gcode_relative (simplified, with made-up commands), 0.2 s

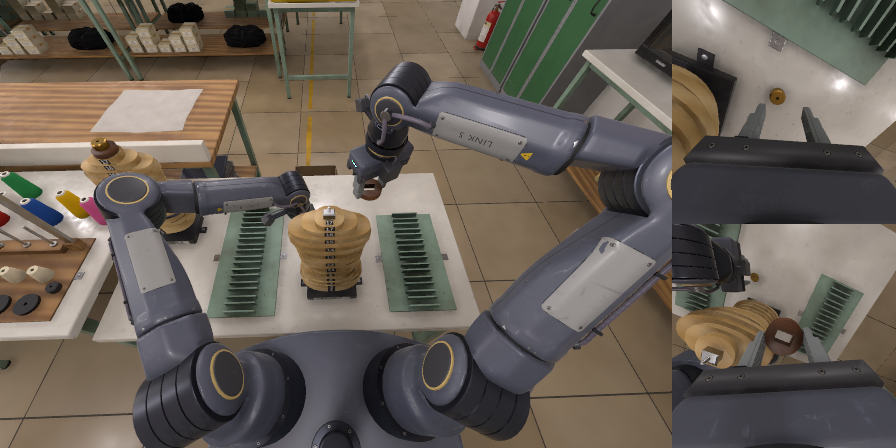R 428 -89 362, 14 7 -99, 46 -89 0, 53. L 499 84 85, 11 -1 -99, 93 36 10, 52. Base. Camera 45 -3 789, 56 -2 -83, -3 -100 0

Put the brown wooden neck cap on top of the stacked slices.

T1 G91 G1 X-25.2 Y18.8 Z33.5 A0.0 B0.0 C0.0 S43.1
T2 G91 G1 X-0.2 Y-6.9 Z-30.9 A0.2 B3.9 C1.1 S51.7
